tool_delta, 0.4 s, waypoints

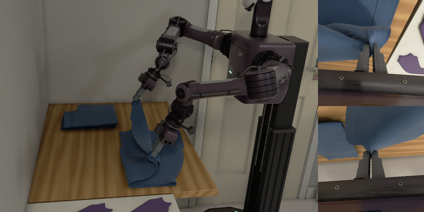R -74 611 1618, -55 82 -11, 19 -1 -98, 3. L 19 694 1255, -46 88 -9, 19 0 -98, 6. Base. Camera 813, 2 37 93, 100 -6 0

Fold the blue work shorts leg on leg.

R498500503500500500499 L498500503500500500501 B477500500
